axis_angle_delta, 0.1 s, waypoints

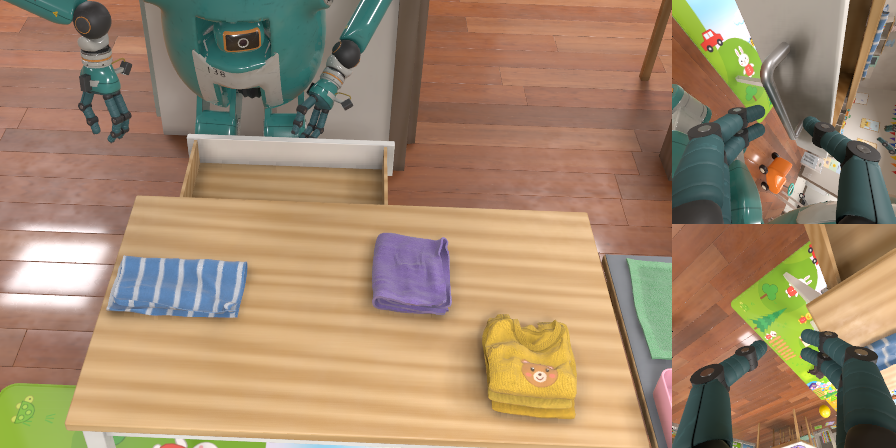R 399 -240 919, 20 0 -98, 49 87 10, 37, tips 0 -28 146, 12 27 147, -12 26 147. L 123 145 721, 71 -45 -55, 46 -30 84, 42, tips 0 30 145, 12 -29 147, -12 -29 147. Base. Camera 1812 271 1993, -73 -1 -68, -4 100 2

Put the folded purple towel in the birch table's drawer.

right position: 0.0 0.0 0.1; rotation: -0.75 -0.41 0.53 0.3; gripper: 3.8; thumb: 0.0 0.0 0.0; index: 0.0 0.0 0.0; middle: 0.0 0.1 0.0
left position: 0.0 2.4 4.7; rotation: -0.54 -0.82 -0.21 9.3; gripper: 4.2; thumb: 0.0 -0.1 0.0; index: 0.0 0.0 0.0; middle: 0.0 0.0 0.0
base: 0.0 0.0 0.0
